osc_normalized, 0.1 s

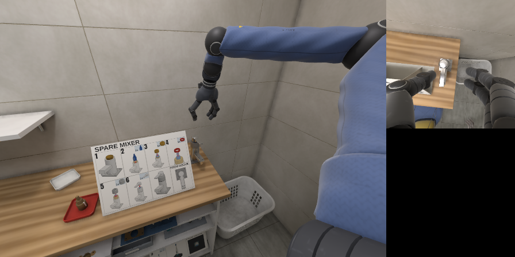R 713 -431 315, 29 -3 -96, -12 -99 0, 65, tips 0 -45 177, 15 43 178, -15 43 178. Base. Camera 134 -52 615, 77 -43 -48, -49 -87 0

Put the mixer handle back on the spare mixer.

done
